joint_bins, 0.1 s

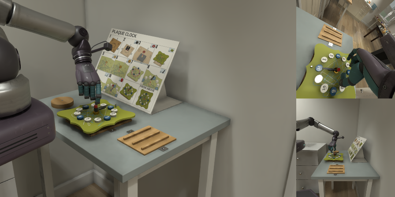R joints -69 73 -67 94 -144 -77 -68, 452 108 87, 1 1 -100, -48 -88 -2, 31, tips 15 16 109, 15 80 110, 6 44 74, -10 41 65, -21 39 60. Torso joints 713. Base. Camera -263 -646 507, 75 55 -37, 59 -81 2

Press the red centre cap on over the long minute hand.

126 125 122 135 129 122 132 90 128 128 128 128 128 128 128 128 128 128 128 128 128 128 128 128 128 128 128
